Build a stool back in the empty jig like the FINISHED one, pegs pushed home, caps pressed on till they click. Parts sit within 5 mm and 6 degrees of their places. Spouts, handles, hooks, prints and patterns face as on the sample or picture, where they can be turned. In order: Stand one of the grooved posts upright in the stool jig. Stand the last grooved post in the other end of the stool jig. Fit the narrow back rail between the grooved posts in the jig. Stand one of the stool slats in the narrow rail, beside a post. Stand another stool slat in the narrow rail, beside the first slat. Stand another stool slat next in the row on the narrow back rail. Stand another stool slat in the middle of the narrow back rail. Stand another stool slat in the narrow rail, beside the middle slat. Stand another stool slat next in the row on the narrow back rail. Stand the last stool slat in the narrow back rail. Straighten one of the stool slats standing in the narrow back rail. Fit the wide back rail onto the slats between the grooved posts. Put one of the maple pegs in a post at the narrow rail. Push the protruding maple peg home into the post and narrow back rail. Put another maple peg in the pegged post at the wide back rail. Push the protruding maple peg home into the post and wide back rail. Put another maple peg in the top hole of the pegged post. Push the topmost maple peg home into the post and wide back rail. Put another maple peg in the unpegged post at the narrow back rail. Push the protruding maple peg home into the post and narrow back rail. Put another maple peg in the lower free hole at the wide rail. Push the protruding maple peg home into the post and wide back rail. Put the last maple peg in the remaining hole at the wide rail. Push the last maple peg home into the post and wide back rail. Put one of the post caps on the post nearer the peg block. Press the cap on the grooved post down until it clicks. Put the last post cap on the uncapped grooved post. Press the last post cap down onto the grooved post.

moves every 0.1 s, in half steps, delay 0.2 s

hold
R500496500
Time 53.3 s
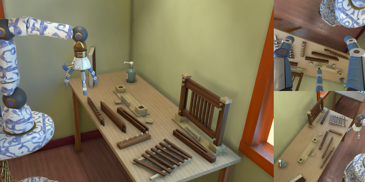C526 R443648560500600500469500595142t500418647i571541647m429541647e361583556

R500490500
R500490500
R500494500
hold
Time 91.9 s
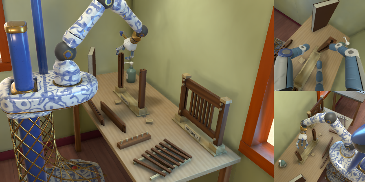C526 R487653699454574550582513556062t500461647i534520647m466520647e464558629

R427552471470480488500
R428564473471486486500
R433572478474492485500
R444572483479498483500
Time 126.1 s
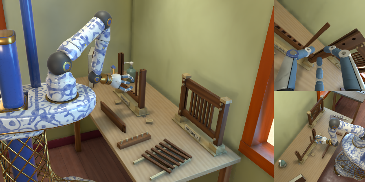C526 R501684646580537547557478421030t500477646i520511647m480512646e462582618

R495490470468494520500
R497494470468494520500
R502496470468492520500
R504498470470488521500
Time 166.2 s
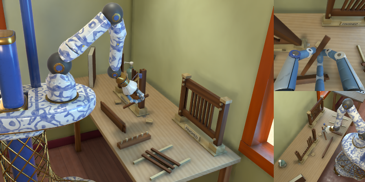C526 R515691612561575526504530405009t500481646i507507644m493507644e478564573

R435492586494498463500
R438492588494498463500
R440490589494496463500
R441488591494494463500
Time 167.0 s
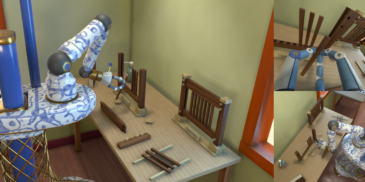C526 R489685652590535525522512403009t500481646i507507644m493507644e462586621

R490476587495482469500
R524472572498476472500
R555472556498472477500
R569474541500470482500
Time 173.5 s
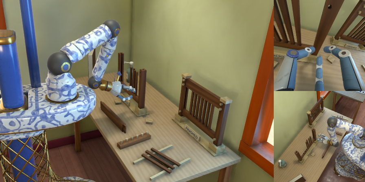C526 R505695634585542533526522406029t500477646i520511646m480511647e475591613

R549516410506516532500
R552516410506516532500
R554516410506516532500
R555514411506516532500
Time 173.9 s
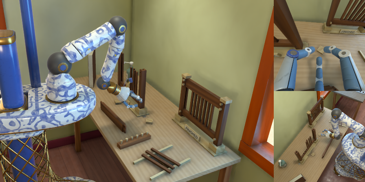C526 R514699614576559526508532405029t500477646i520511646m480511647e484583595

R558514410506518532500
R557514412504518533500
R554516410502518532500e501484422
R552516410503518530500e502494425
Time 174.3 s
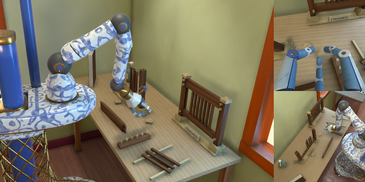C526 R526703594563575521487536408029t500477646i520511646m480511647e487576573

R550516409503520530500
R549516406500520531500
R545518406498520530500
R543520405498520530500
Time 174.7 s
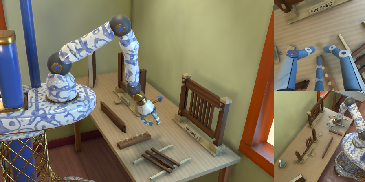C526 R537707573547587515466533412029t500477646i520511646m480511647e488574555

R538520405498518530500
R533520402496518531500
R528522400494518530500
R526524403493516528500e521558472
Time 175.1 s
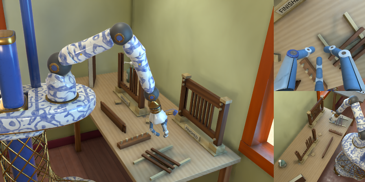C526 R546712552527596509447522418029t500477646i520511646m480511647e490581542

R521526412492514525500
R518526428494512521500
R511524456496508512500
R505520480496504503500
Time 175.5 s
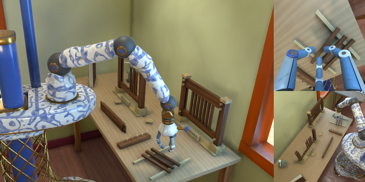C526 R551717531506600503434506425029t500477646i520511646m480511647e494593536

R501512494497502501500
hold
hold
hold
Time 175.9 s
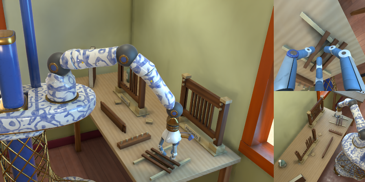C526 R552722524500600501431501428029t500477646i520511646m480511647e496600535

hold
hold
hold
hold
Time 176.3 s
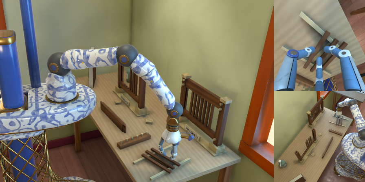C526 R552722524500600500431501428029t500477646i520511646m480511647e496600535

hold
hold
hold
hold
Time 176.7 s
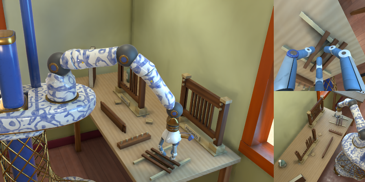C526 R552722524500600500431501428029t500477646i520511646m480511647e496600535

hold
hold
hold
hold
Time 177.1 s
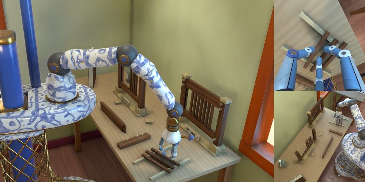C526 R552722524500600500431501428029t500477646i520511646m480511647e496600535

R500508500501500498500
R500516500504500497500
R501524498
R501526498
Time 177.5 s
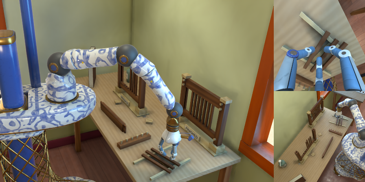C526 R552722524501600501431501428029t500477646i520511646m480511647e496601535

R500522500
R499516502
hold
R500502500
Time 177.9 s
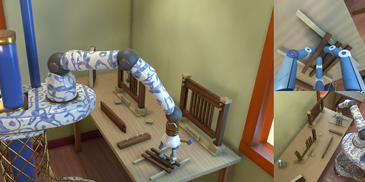C526 R552728524501600502431502428029t500477646i520511646m480511647e497605533

Rt500502500i498499500m503499500
Rt500504500i496498500m504498500
Rm504498500
Rt500504500i496498500m504498500
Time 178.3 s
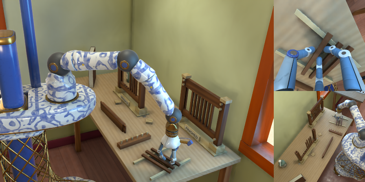C526 R552729524502600502431503428029t500478646i519511646m480511647e497606533

Rt500504500i496498500m504498500
Rt500499500i496497500m504497500
Ri496497500m500499500
Ri495497500
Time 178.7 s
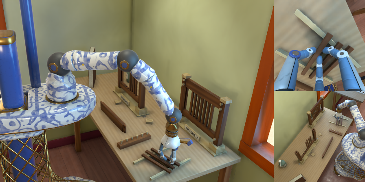C526 R552729524502600502431503428020t500482647i515509647m485509647e497606533

Rt500503499i498499499m503498499
Rt500508498i496497497m508496497
Rt500511496i493495495m512493494
Rt500510496i492493495
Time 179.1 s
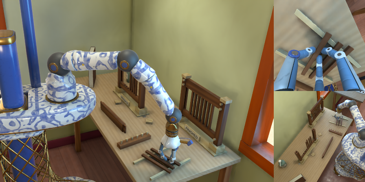C526 R552729524502600502431503428018t500479647i511507647m485508647e497606533

Ri492493495m508493495
hold
hold
R500484500
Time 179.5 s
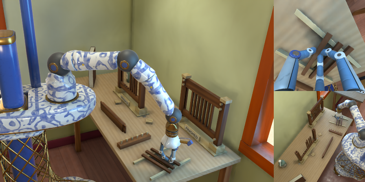C526 R552729524502600502431503428010t500482647i508507645m493507644e497606533

R501468503
R499458520504496497500
R500454540507490495500
R500454567513484491500
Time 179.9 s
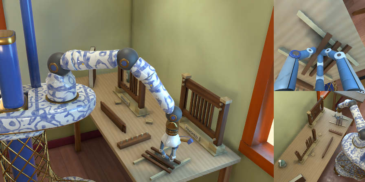C526 R552725524502600502431503428009t500482647i507507644m494507644e497603534

R500458589518478487500e480454490
R493462599517478484500e481456493
R486466600513478482500e482456500
R472472600509480478500
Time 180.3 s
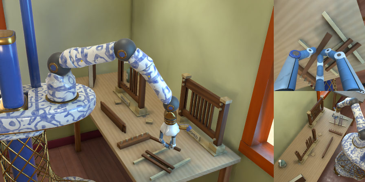C526 R552717536507599509438512422009t500482647i507507644m494507644e493593534

R460476598505482476500
R450478596504484475500
R447482594501484476500
R443484592499486475500
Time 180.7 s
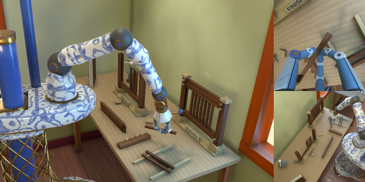C526 R547709561522596519457527414009t500482647i507507644m494507644e490582537

R441486591497488474500
R441486591495488473500
R439486590494488472500e483480615
R438486588493490474500t500510496i496494497m504493497e477488623
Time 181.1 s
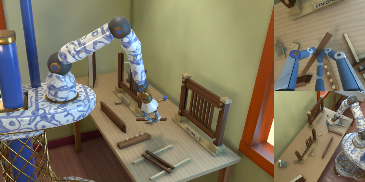C526 R536706582538590521472533410009t500482647i507507644m494507644e487573552

R437486587491490473500
R437488587491490473500
R437488587489490472500
R434488588489492472500
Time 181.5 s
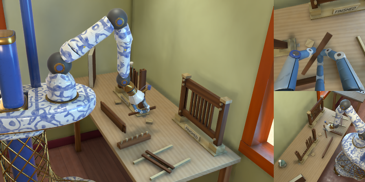C526 R524703599552583521485533407009t500482647i507507644m494507644e483571578

R434490588489492472500
R434490588489492472500
R434490588489494472500
R436488589487494471500
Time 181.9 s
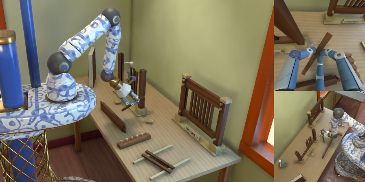C526 R511700618567572519498527404009t500481647i507507644m494507644e473574602

R438488590487492471500
R439486590489492472500
R441486591489492472500i495494496m505494496
R444484590488490470500
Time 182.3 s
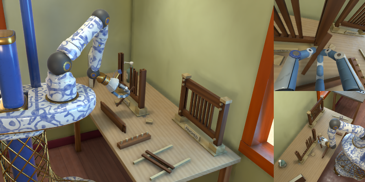C526 R495697640581557517509516402009t500481647i507507644m494507644e457581621

R447482592490488471500
R455478594491486469500
R469472594493484470500
R491468585497480470500
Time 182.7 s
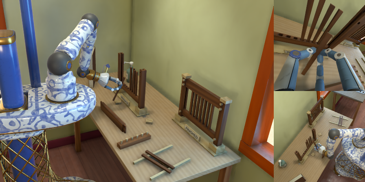C526 R483693661590540518518504402009t500481647i507507644m494507644e442589633

R517464569503476472500
R542462550505470476500
R561462535509468478500
R565468526512472481500
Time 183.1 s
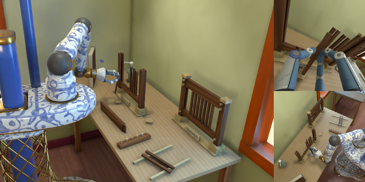C526 R481685679593520530531495405009t500481647i507507644m494506644e433596637

R557480520510478485500
R539496511505486489500
R521508502503492495500
R510508498
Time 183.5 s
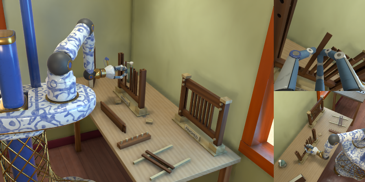C526 R493678687587503548548495413009t500481647i507507644m494506644e437597637

hold
hold
R500500500
hold
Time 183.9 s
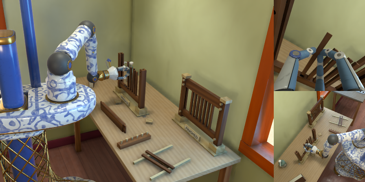C526 R496679687586501551551495414009t500481647i507507644m494506644e438599637

R500500500501500498500
hold
R500498500500500500500
R501500498500498500500
R502502496500492500500
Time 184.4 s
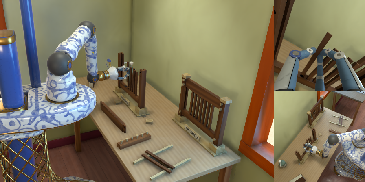C526 R496679687586500551551495414009t500481647i507507644m494506644e438600638

R503504495502488501500
R503506495502492501500
R502508496500496500500
R501508498
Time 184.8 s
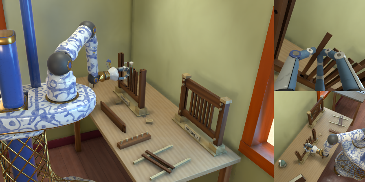C526 R496680687583500556556496417009t500481647i507507644m494506644e439600637

R500510500
R500512500e491510504
R500514500e493514505
R500514500
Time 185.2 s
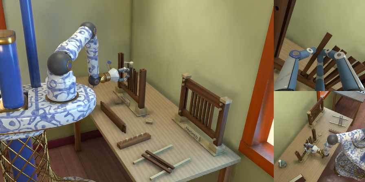C526 R496682687582500557557495418009t500481647i507507644m494506644e440602638

R501514498
R500510500
hold
hold
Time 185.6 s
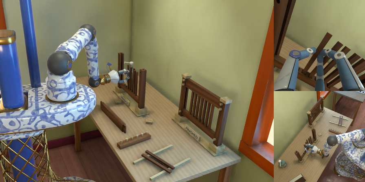C526 R497685687582500557557495418009t500481647i507507644m494506644e439605639

hold
hold
hold
Rt500506497i497496498m503496498
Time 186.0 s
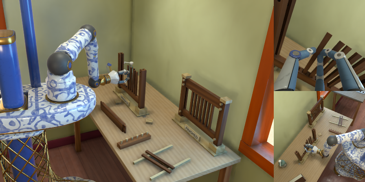C526 R496685687582500557557496418009t500481647i507506644m494506644e439605639

Rt500502500i499499500m501499500
Rt500499500i501500500m499500500
Rt500499500i501501500m499501500
Rt500498499i502501499m498501499
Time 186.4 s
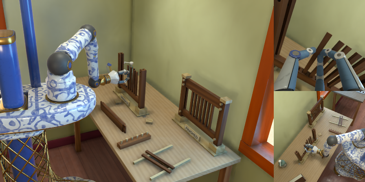C526 R496685687582500557557495418010t500481647i507507644m494507644e439605639

Ri502501500m497501500
Rt500496500i507503501m492503501
Rt500497500i508503502m491503502
Rt500499500i508503502m492503502
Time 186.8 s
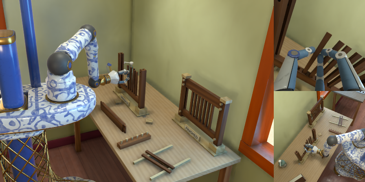C526 R496685687582500557557495418015t500478647i509508644m491508644e439605639

Rt500502499m494502501
Rt500502500i503501501m496501501
hold
Ri502500500
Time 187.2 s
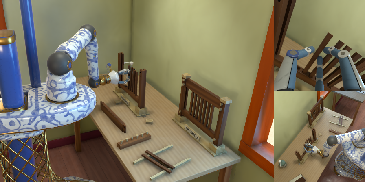C526 R496685687582500557557495418027t500477646i517511646m483511646e439605639

hold
Ri501500500
R496500498
R488500492
R482498487
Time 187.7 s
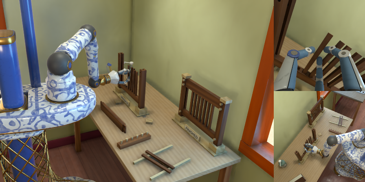C526 R496685687582500557557495418028t500478647i519511646m481511646e439605639

R481498479501502503500
R486502466501504507500t500499500i501500500m499500500
R498508441501510516500
R513510419504516524500
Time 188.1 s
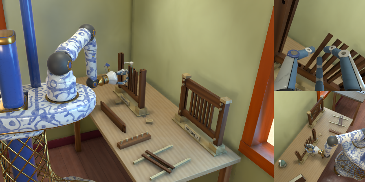C526 R493685684582501557557496418028t500478647i519511646m481511646e438604639

R523512409505518530500
R528514404505520531500
R530516403505524531500e543466472
R533516402505524530500e541468471
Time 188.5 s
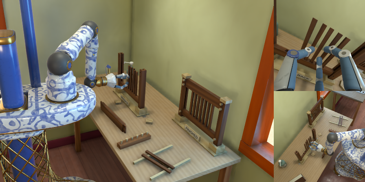C526 R495688668586513549548507413030t500477647i520511646m480511646e444598635

R533516402505524530500e549466464
R534514401503526530500e553464457
R536514400503526530500e553464453
R536516400503524530500
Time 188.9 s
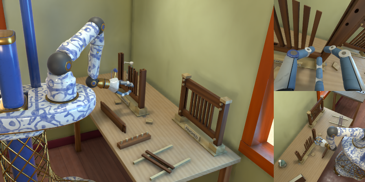C526 R501692646588532535530520407030t500477647i520511646m480511646e454591629

R537516398503524530500
R537514398504524529500
R539514399504524529500
R539514399503524530500
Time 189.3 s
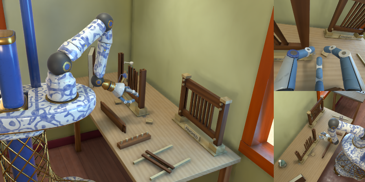C526 R509696623584551520507527404030t500477647i520511646m480511646e466584617

R539514399501524530500e537464422
R541514400501522530500e530468421
R541514400501522530500e528470418
R542514398501522530500e525476419
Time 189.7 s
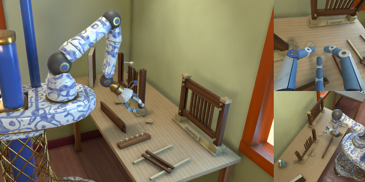C526 R517700600574567508484528405030t500477647i520511646m480511646e476577600

R539516399501522530500
R537516398500520527500
R536516397502520528500
R534516396502520528500
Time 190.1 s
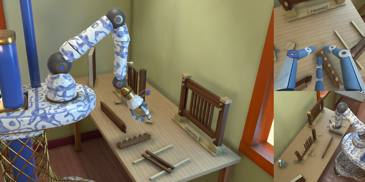C526 R526704578558582498463524410030t500477647i520511646m480511646e482572582

R532518395503518526500
R528520394505516527500
R524522394508514529500
R519522394510512529500
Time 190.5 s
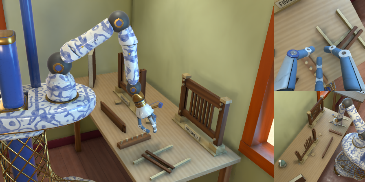C526 R532708555539592492446516417030t500477647i520511646m480511646e486572564

R515524394510510529500
R512526394510510529500
R510530404508510529500e511560428
R506530425505508522500e512558445
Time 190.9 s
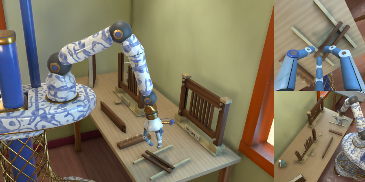C526 R536713531518598496436508423030t500477647i520511646m480511646e489579542

R504526455503504513500e510544471
R502520483502502505500e507526490
R500512496
hold
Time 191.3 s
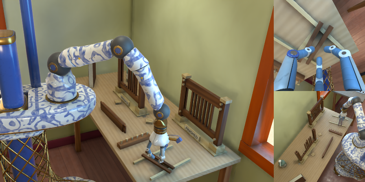C526 R537720514501600501431501427030t500477647i520511646m480511646e491591530

hold
hold
hold
hold
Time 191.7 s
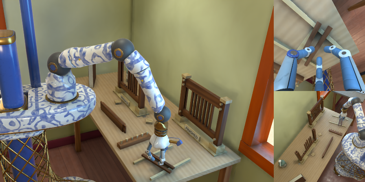C526 R537721514500600501431501428030t500477647i520511646m480511646e492593529

hold
hold
hold
hold
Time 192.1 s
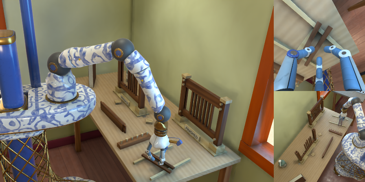C526 R537721514500600501431501428030t500477647i520511646m480511646e492593530

hold
hold
hold
R500506500501500498500
